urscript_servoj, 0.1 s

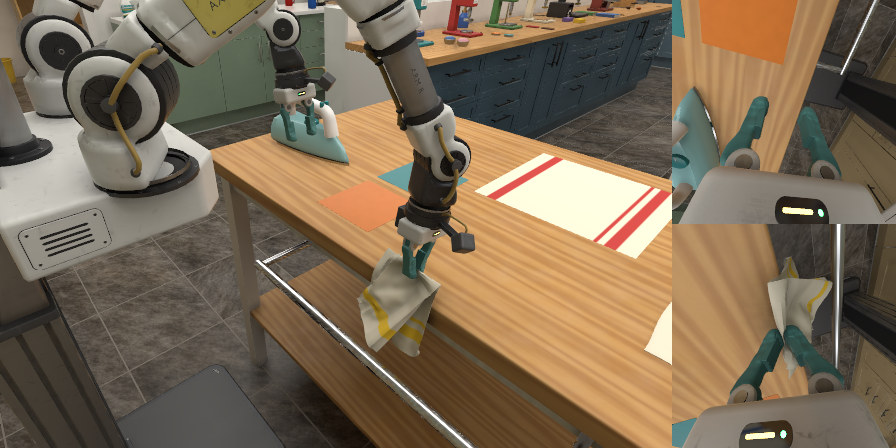R joints 34 47 0 105 -8 35 -116, 367 -398 915, -14 1 -99, -99 0 14, 2. L joints -4 30 29 110 -10 37 -55, 411 -44 1037, 3 -17 -98, -100 1 -3, 34. Torso joints 760. Camera -76 -713 1344, 55 63 -54, 75 -66 0
servoj([0.5899, 0.8253, 0.0069, 1.8298, -0.1382, 0.6140, -2.0326]) # right
rq_move(249) # right
servoj([-0.0702, 0.5274, 0.4988, 1.9237, -0.1718, 0.6404, -0.9556]) # left
rq_move(135) # left
set_torso([0.760])

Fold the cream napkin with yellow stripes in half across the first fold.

servoj([0.5586, 0.9013, 0.0362, 1.6579, -0.1224, 0.6744, -2.0015]) # right
rq_move(255) # right
servoj([-0.0703, 0.5281, 0.4988, 1.9230, -0.1717, 0.6413, -0.9558]) # left
